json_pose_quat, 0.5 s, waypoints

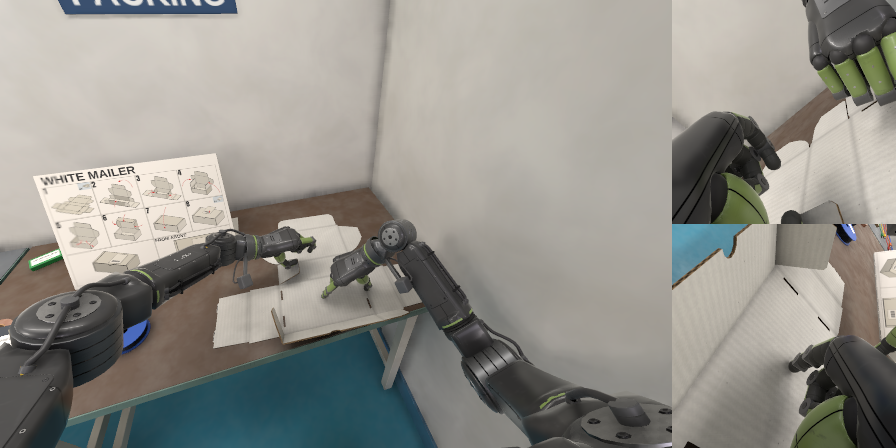R 480 -179 864, 19 -3 -98, 10 99 -1, 68, tips 17 -8 122, 15 105 124, 6 44 74, -10 40 66, -22 39 60. L 600 -98 896, 15 -51 -85, -7 85 -52, 23, tips 16 -20 108, 17 -73 108, 7 -44 74, -10 -40 66, -22 -39 60. Base. Head -18 40. Camera 99 -27 1428, 73 -24 -64, -31 -95 0
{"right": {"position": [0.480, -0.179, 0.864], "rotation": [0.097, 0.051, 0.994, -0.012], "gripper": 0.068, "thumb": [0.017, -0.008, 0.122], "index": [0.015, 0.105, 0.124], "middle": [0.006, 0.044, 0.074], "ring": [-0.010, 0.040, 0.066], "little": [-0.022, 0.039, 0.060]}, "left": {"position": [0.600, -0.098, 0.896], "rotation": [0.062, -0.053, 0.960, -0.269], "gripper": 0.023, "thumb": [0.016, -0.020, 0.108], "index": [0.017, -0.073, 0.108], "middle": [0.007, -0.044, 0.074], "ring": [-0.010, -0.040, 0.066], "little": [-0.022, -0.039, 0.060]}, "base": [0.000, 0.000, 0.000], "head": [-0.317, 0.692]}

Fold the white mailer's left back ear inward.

{"right": {"position": [0.478, -0.183, 0.843], "rotation": [0.085, 0.049, 0.994, -0.043], "gripper": 0.053, "thumb": [0.017, -0.008, 0.123], "index": [0.019, 0.092, 0.127], "ring": [-0.010, 0.040, 0.067], "little": [-0.021, 0.039, 0.060]}, "left": {"position": [0.600, -0.108, 0.884], "rotation": [0.060, -0.049, 0.960, -0.269], "thumb": [0.016, -0.021, 0.106], "index": [0.017, -0.072, 0.108], "little": [-0.021, -0.039, 0.060]}}
